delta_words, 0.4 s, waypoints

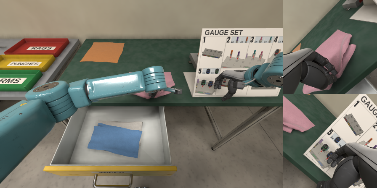R 330 374 337, 0 100 0, 0 0 100, 50, tips 15 14 124, 21 79 125, 4 79 125. L 52 438 374, 0 100 0, 0 0 -100, 0, tips 17 -45 122, 25 -54 125, 5 -52 123. Base. Head 0 49. Camera 1312, 0 75 66, 100 0 0

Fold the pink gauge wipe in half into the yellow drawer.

R right 0 open 1t500500500i500500500m500500500 L near 11 open 1t502478489i495515493m500503498 B500500500 E498500
